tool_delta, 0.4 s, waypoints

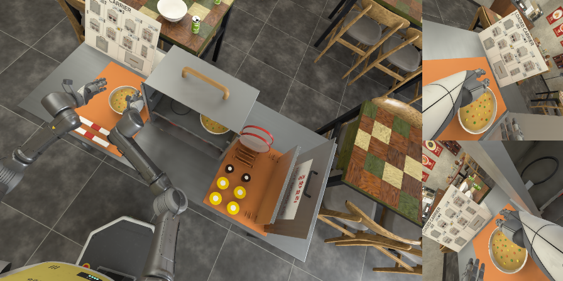R -245 884 522, -72 28 63, 66 56 50, 38, tips 30 105 101, 29 155 105, 4 163 114, -19 156 105. L -292 884 532, 92 28 27, 39 -55 -74, 39, tips 30 -104 101, 29 -154 105, 4 -166 110, -19 -157 105. Base. Camera 1077, 16 93 33, 99 -17 0

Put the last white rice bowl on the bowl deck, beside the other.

R467522515500499499499t500500500i500500500m500502497r500500501 L466480516500501499501t500500500i500499499r500501501 B500500500
